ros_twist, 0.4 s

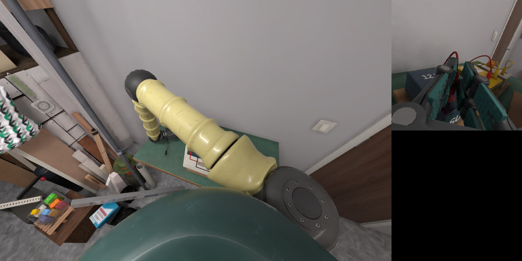R 672 -342 113, -29 -96 1, -96 29 0, 12. Base. Head -34 49. Camera 114 -43 815, 55 -37 -75, -55 -83 0

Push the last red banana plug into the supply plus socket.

twist: {linear: {x: -0.001, y: -0.001, z: -0.007}, angular: {x: 0.00, y: 0.00, z: 0.00}}
gripper: {position: 0.000}
cmd_vel: {linear: {x: 0.000, y: 0.000}, angular: {z: 0.000}}
head: {pan: 0.00, tilt: 0.00}
